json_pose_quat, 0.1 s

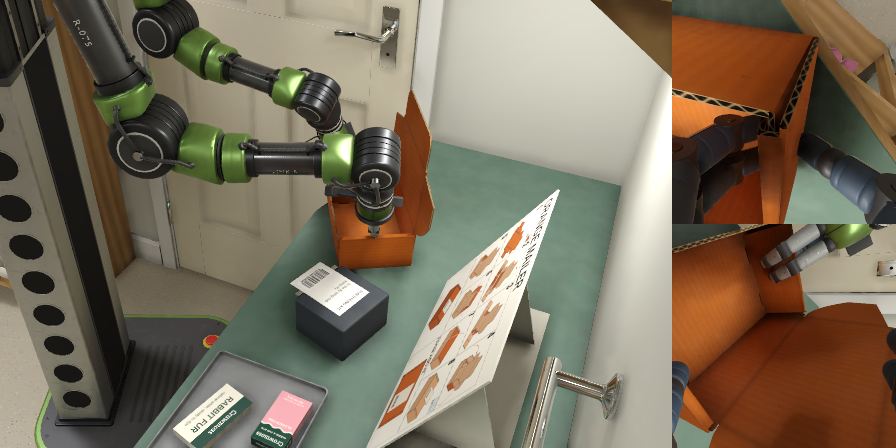R 544 -110 154, 12 85 -51, 7 50 86, 126, tips 0 -74 146, 12 74 146, -12 74 147. L 510 75 39, 37 -21 -90, -5 97 -24, 12, tips 0 15 143, 12 -14 145, -12 -13 144. Base. Camera 436 -1145 908, 2 78 -62, 100 -1 2
{"right": {"position": [0.544, -0.110, 0.154], "rotation": [0.036, 0.062, 0.866, 0.494], "gripper": 0.126, "thumb": [0.000, -0.074, 0.146], "index": [0.012, 0.074, 0.146], "middle": [-0.012, 0.074, 0.147]}, "left": {"position": [0.510, 0.075, 0.039], "rotation": [0.186, -0.050, 0.974, -0.116], "gripper": 0.012, "thumb": [0.000, 0.015, 0.143], "index": [0.012, -0.014, 0.145], "middle": [-0.012, -0.013, 0.144]}, "base": [0.000, 0.000, 0.000]}

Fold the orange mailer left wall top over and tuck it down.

{"right": {"position": [0.543, -0.109, 0.148], "rotation": [0.035, 0.062, 0.864, 0.499], "thumb": [0.000, -0.085, 0.140], "index": [0.012, 0.075, 0.146]}, "left": {"position": [0.510, 0.072, 0.028], "rotation": [0.178, -0.046, 0.983, -0.027], "gripper": 0.000, "thumb": [0.000, -0.001, 0.136], "index": [0.012, -0.001, 0.140], "middle": [-0.012, 0.003, 0.138]}}
